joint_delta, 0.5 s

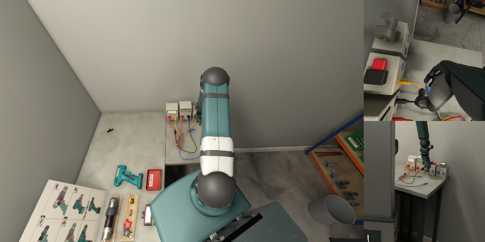R joints 31 62 95 15 118, 547 -267 76, 62 25 -75, -61 -45 -65, 10, tips 18 29 107, 18 65 108, 7 43 74. Torso joints 886. Base. Camera 5 138 950, 53 -28 -80, -47 -88 0

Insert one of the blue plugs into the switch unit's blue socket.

R436566333871854499t500500500i500500500m500500500 B500500500
